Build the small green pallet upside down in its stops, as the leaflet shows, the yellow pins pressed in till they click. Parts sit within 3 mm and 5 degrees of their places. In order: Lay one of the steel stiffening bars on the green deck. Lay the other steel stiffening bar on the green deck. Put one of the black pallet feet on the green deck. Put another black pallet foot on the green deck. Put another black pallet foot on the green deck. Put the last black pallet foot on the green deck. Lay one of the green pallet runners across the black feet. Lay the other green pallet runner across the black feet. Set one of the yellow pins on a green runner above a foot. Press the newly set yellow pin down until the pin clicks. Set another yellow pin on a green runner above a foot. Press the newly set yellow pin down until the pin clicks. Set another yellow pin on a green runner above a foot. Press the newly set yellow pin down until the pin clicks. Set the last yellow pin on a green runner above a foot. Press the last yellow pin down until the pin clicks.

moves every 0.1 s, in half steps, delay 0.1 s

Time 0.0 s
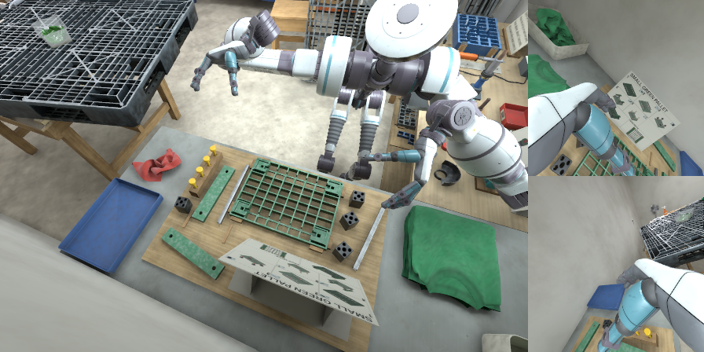C558 R454634418476553419404500529119t521486652i530630654m506630655e451679532 L577658339410544493475463590119t521513652i530370654m506370654e708691347

hold
R500498500 L500498500
R500490500e498498493 L500490500e489506501
R501482501e495494487 L501480501e480508501
R500472503e497486489 L499472501e480498504
R500466500e495476490 L499466501e482488505
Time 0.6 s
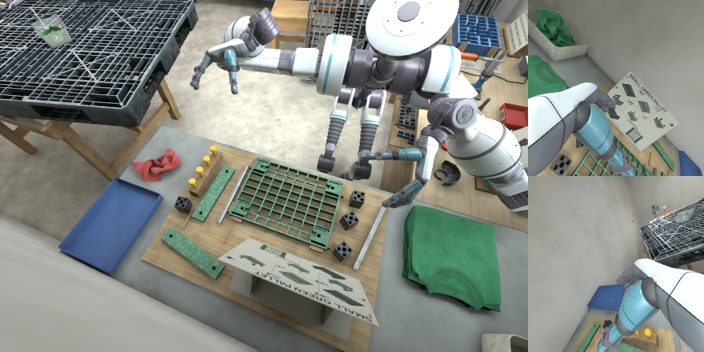C558 R454632418476553419404500529119t521486652i530630654m506630655e451678530 L577656339410544493475463590119t521513652i530370654m506370654e706692348

R500458500e495466490 L500456500e483480506
R500452500500500500500e495460490 L501452501e482476505
R500444500e495454487 L500444500e479470502
R500446500e495454487 L500446500e482466502
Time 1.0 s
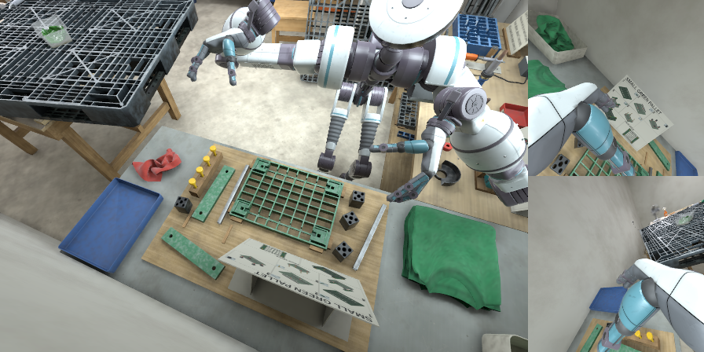C558 R454621419476553419404500529119t521486652i530630654m506630655e450668527 L577645339410544493475463590119t521513652i530370654m506370654e701686349

R500452500e497458492 L500452500e487468505
R500454500e498458496 L500454500497500500500e490468505
R500458500e500462497 L500458500e492468506
R501458501e500462497 L500458500e492468506
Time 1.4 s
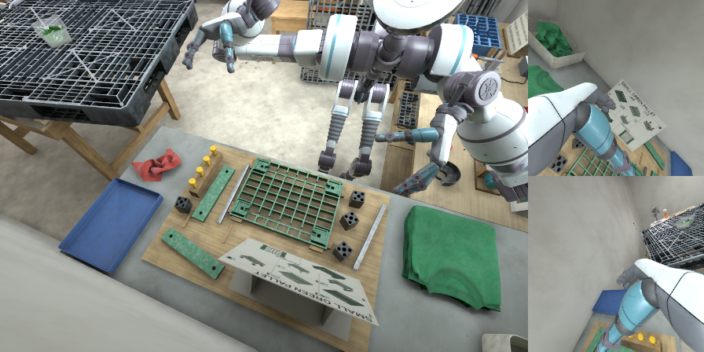C558 R454610419476553419404500529119t521486652i530630654m506630655e449659526 L577634339410544493475464590119t521513652i530370654m506370654e699679350

R500456500e500460497 L500456500e492464506
R501454499e498458496 L499454501e492462506
R501454499e500456497 L500452500e492462506
R501452501e500456500 L500452500e492462506
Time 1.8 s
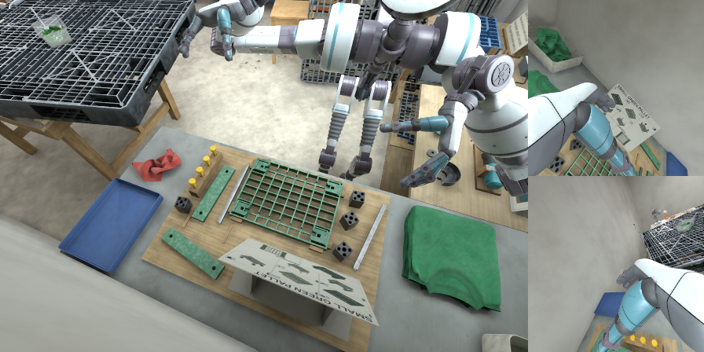C558 R454602419475553419404500529119t521486652i530630654m506630655e449653525 L577626339410544493475464590119t521513652i530370654m506370654e697673351

R501452501497500500500e500456500 L500452500e495460506
R500456500e500458500 L500454500e496462507
R500456500e500458500 L500456500e495462509
R501452501e500454500 L500452503e495460509
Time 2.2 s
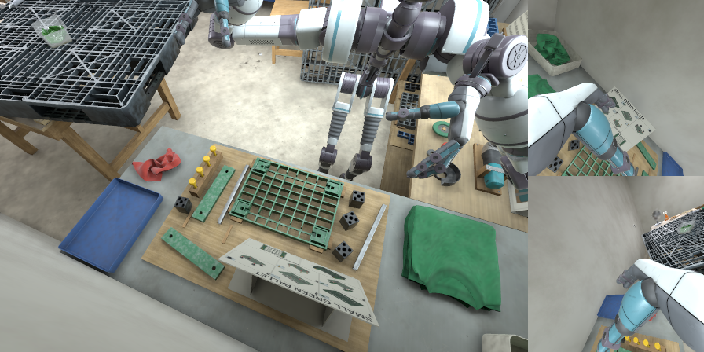C558 R454591419475552418404500529119t521486652i530630654m506630655e449641525 L577614339410543493475464590119t521513652i530370654m506370654e696663352

R501452501e500454500 L500452503e496460510
R500454503e501454501 L501452501e498460511
R499456501e502456504 L500456500e498462514
R500454500e502454504 L500454500499500501500e499460516
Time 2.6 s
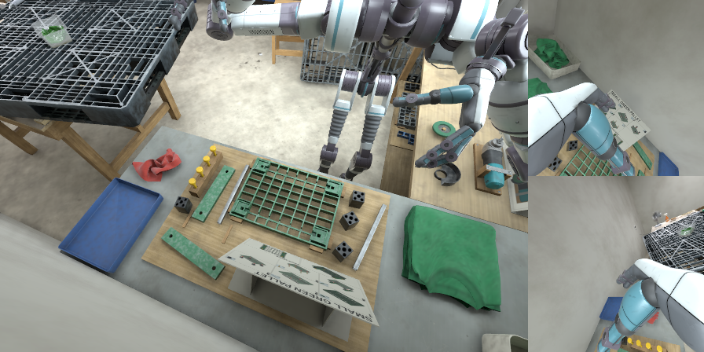C558 R454582419475552418404500529119t521486652i530630654m506630655e449633525 L577605340410543493475464590119t521513652i530370654m506370654e695656354

R501456501e502456504 L500456500e501460517
R501460501e503458506 L501460501e501464520
R500460500e503456508 L501460501e500462521
R500460500e503454508 L500460500e498462523
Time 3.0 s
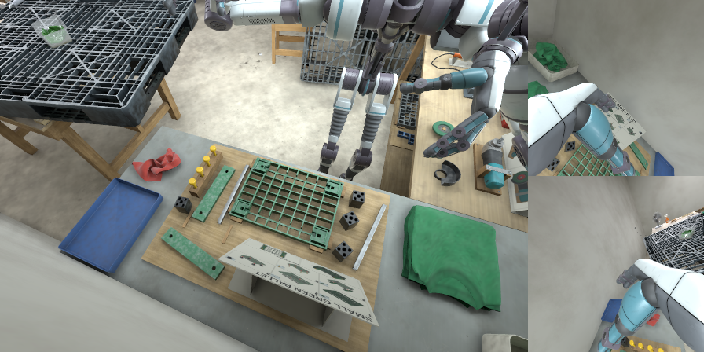C558 R455572419475552418404500529119t521486652i530630654m506630655e449624526 L577596340410543493476464590119t521513652i530370654m506370654e695648358

R500462500e503456508 L500462500e497464524
R501464499e503456511 L500464500e497468527
R500472497e505458513 L499472499e499472531
R500482497503500500500e506466514 L498484496501500499500e502480534
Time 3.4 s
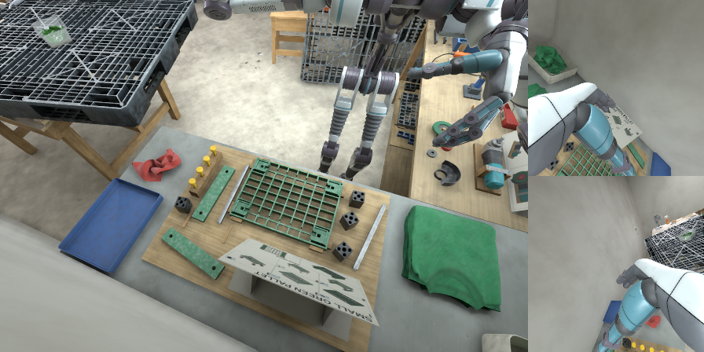C558 R454563419475552418404500529119t521486652i530630654m506630655e450611529 L577587340410543493476465590119t521513652i530370654m506370654e695639365

R500492494e505480507 Le496494526
R498500493e501494499 L498506496503498500500
R498506493501500499500 L498510496e489512503
hold
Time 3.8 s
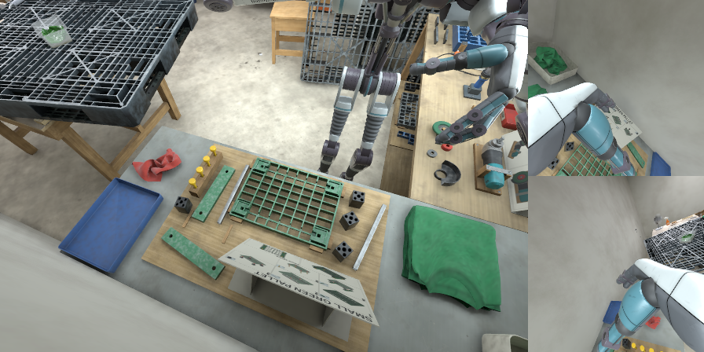C558 R454563418475553419404500529119t521486652i530630654m506630655e450609529 L577588339410544493475463589119t521514652i530370654m506370654e694640369

hold
hold
hold
R500496503 B500498499
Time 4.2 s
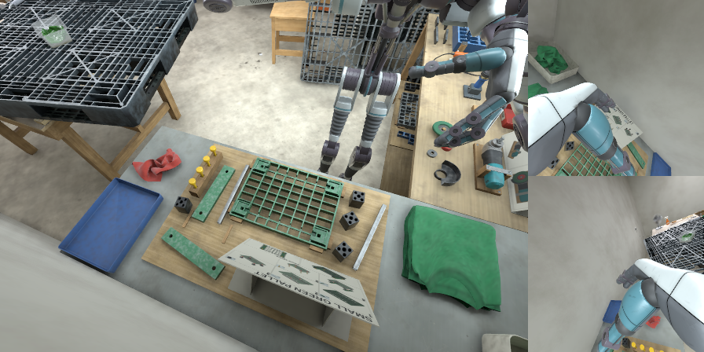C558 R454562418475553419404500529119t521486652i530630654m506630655e450609529 L577587339410543493475463589119t521514652i530370654m506370654e693640369

L500498500 B501494498
B503488497
B504483496
B505478494
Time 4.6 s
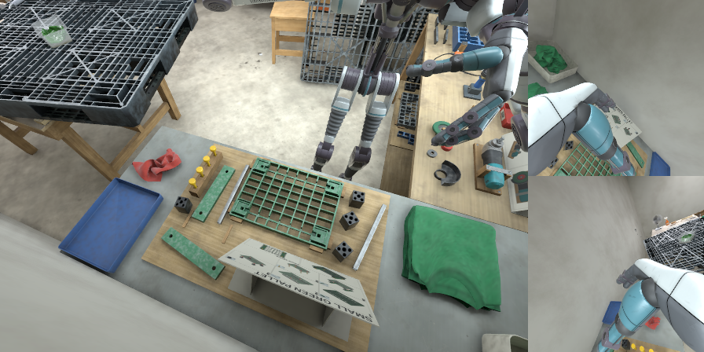C558 R451562419475553419405500530119t521486652i530630654m506630655e446609531 L573587339410543493476463590119t521514652i530370654m506370654e688640368

B506473493
B507470492
B507467492
B507465491
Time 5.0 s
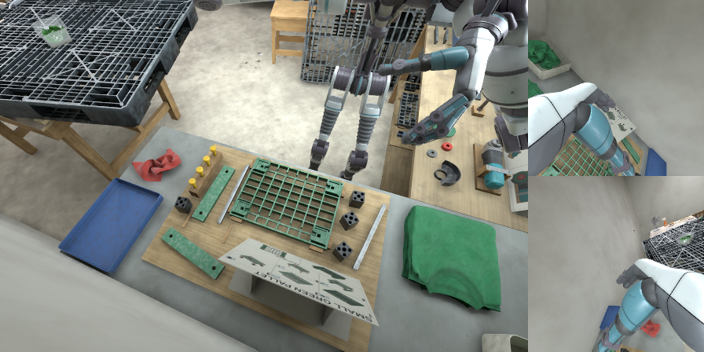C558 R439562423473553420405500532119t521486652i530630654m506630655e438609534 L559587341410543495477463590119t521514652i530370654m506370654e677640368

B508463490
B508463490
B508463490
B508464490
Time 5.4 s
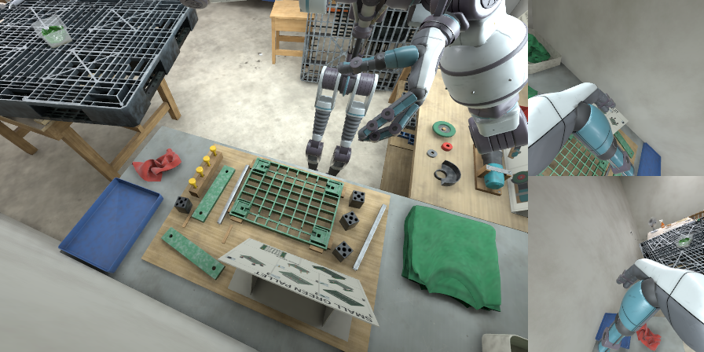C558 R418562430471553420406500534119t521486652i530630654m506630655e419609542 L536587344410543498480463591119t521514652i530370654m506370654e652640367

B508466491
B507468492
B506471492
B505475493
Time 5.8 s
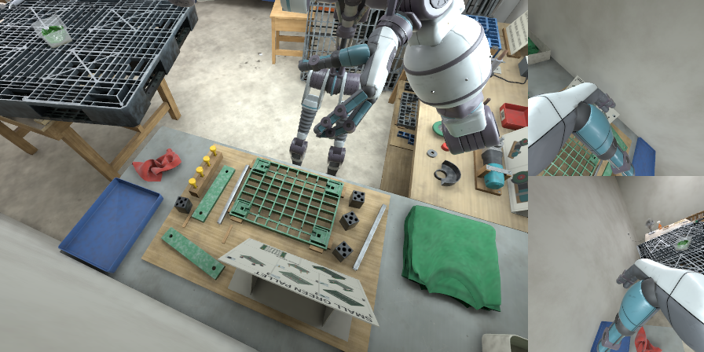C558 R402562436469553421407500537119t521486652i530630654m506630655e406609548 L517587347410544500482463591119t521514652i530370654m506370654e635640367

B504480495
B504484496
B503489497
hold
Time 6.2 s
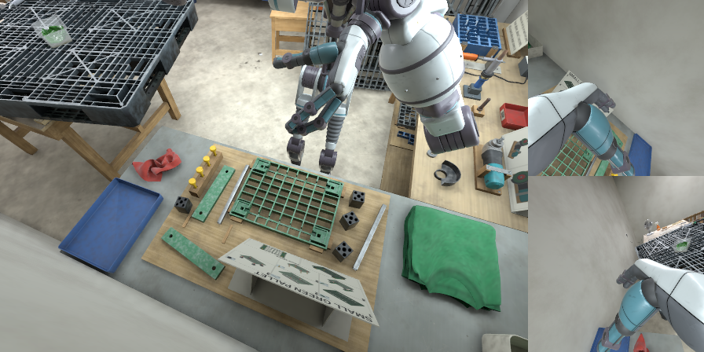C558 R392562441468553422408500538119t521486652i530630654m506630655e400609552 L507587350410544502484463592119t521514652i530370654m506370654e626640368

hold
hold
hold
hold
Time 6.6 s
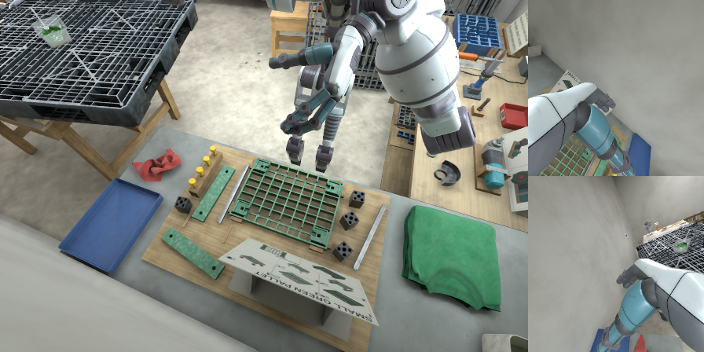C558 R393562441467553422408500538119t521486652i530630654m506630655e400609551 L507587350410543502484463592119t521514652i530370654m506370654e626640368

hold
hold
hold
hold
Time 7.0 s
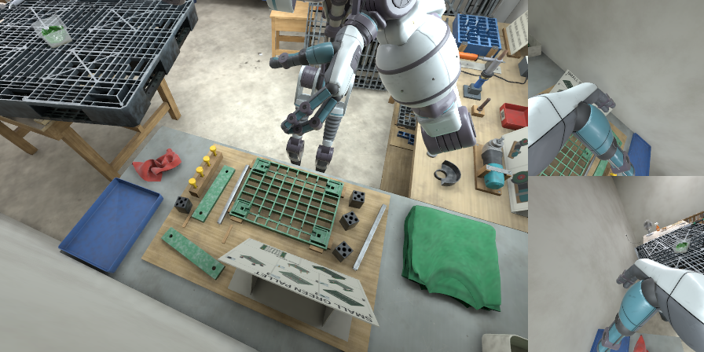C558 R392562441467553422408500538119t521486652i530630654m506630655e400609552 L506587350410543502484463592119t521514652i530370654m506370654e626640368

hold
E512504
E539513
E571524
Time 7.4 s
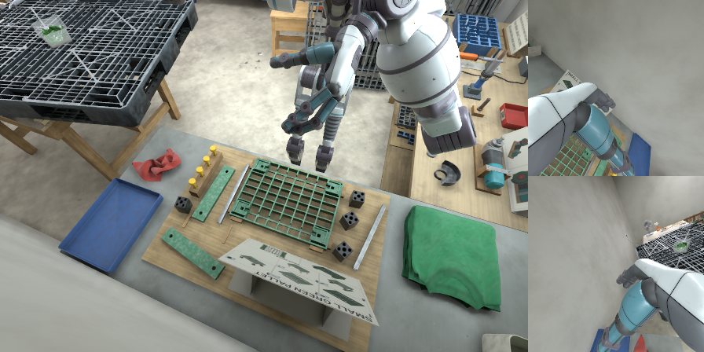C558 R392562441467553422408500538119t521486652i530630654m506630655e400609552 L507587350410543502484463592119t521514652i530370654m506370654e626640368

E596533
E603536
E589531
L500500500 E558520
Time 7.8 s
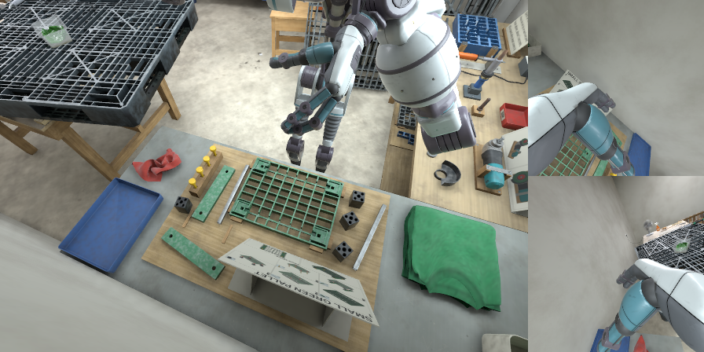C558 R392562441467553422408500538119t521486652i530630654m506630655e400609552 L506587350410543502484463592119t521514652i530370654m506370654e626640368

hold
hold
hold
hold
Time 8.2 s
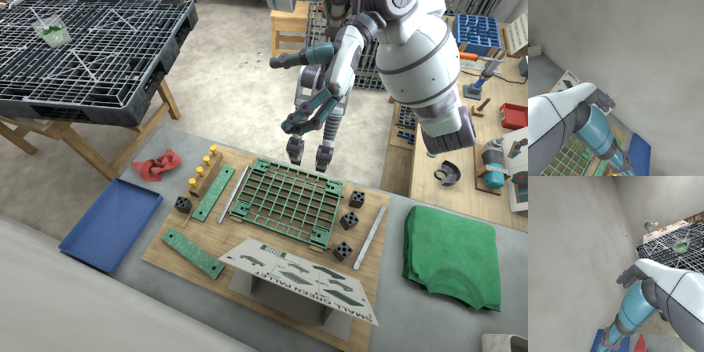C558 R392562441467553422408500538119t521486652i530630654m506630655e400609552 L506587350410543502484463592119t521514652i530370654m506370654e626640368

hold
hold
R503512497500498500500t500501501i500499501m500498500 L509506505499498498500t500499501i500501501m500502500
R508526493502494499500t500505501i500495501m500495500 L519514514500498494500t500495501i500505501m500505500
R516546485502488499500t500508501i500492501m500492500 L534530521500496489500t500492501i500508501m500508500
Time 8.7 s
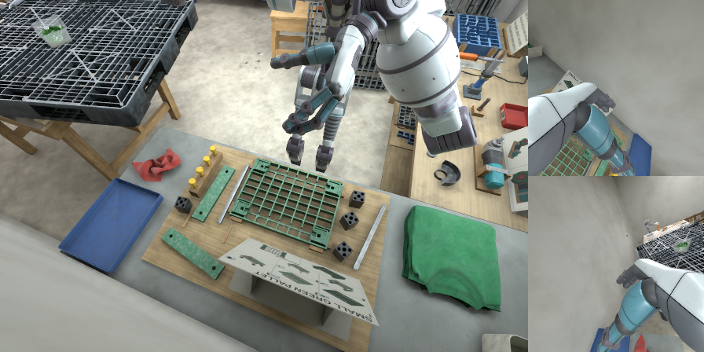C558 R393564440468553421407500537119t521487652i530628654m506629654e400610551 L508588351410544501483464592119t521513652i530372654m506371654e626640368

R522562478504482499500t500511501i500491500m500490500 L548542522499492487500t500490501i500509500m500510500e549500509
R530584473504478499500t500512501i500495499m500489500 L561560519500490483500t500489501i500505499m500511500e585482509
R533594470504474499500i500497498m500489500 L571568515498490479500i500503498m500511500e597478515
R535598469506474500500i500496499m500489500 L575578509500490478500i500504499m500511500e591488522
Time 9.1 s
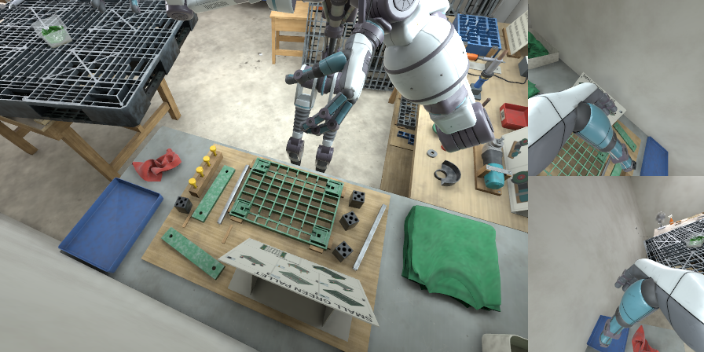C558 R399582434482556419402500521092t522503655i530616655m506615654e405630550 L521600355417555494472467590093t521498655i530384655m506386654e642638371

R533598470506474500500t500501498i500493499m500489500 L571580504502490478500t500498498i500507499m500511500e598476523
R530600468506474498500t500504499i500491500m500489500 L568584497502490478500t500495499i500509500m500511500e592476526
R526598468504472499500t500508500i500490500m500495500 L568580492502490478500t500491500i500510500m500511500e577488532
R528604467506472500500t500510500i500495500m500495500 L566586493504490477500t500490500i500510500m500510500e563506535
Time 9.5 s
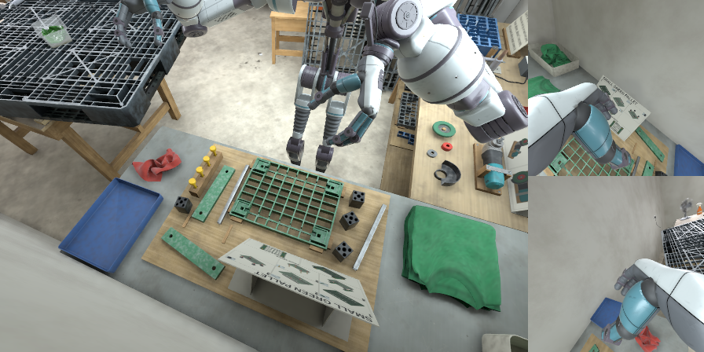C558 R406600428496559420400500505079t522505653i530607655m506603654e412645552 L534616355425566489462471588079t522495653i530393655m506398654e658635375

R531600470504474500500t500510500i500496500 L565582491502490478500t500489500i500511500m500510500e558504533
R532602472504474500500t500503500i500496500 L564584487502488478500t500490500i500511500m500511500e554504532
R529604471504474500500t500503500 L564588487504488479500t500490500i500511500m500511500e549504532
R528600472505474502500t500503500m500498500 L561584486504488479500t500490500i500511500m500507500e546500533
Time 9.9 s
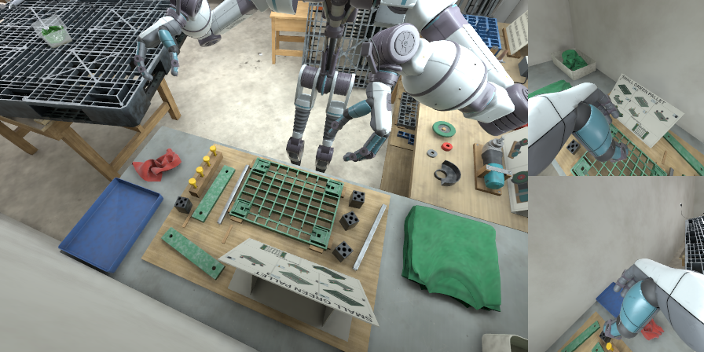C558 R414625421514563423402500482065t522514654i530600655m506599655e426662559 L551637352439578485450477583049t521480654i530408655m506413655e674636384

R527604472504474500500t500513499i500492499m500495499 L561588484506490478500t500490500i500511500m500505500e540502531
R526602473504474500500t500501500i500499500m500501500 L558586483504490479500t500489500i500506500m500504500e535502529
R523606471505474502500m500502500 L557592481506488478500t500497500i500501500m500501500e532506526
R523602471505474502500 L556588480506488478500t501491498i500508498m500505499e524506523
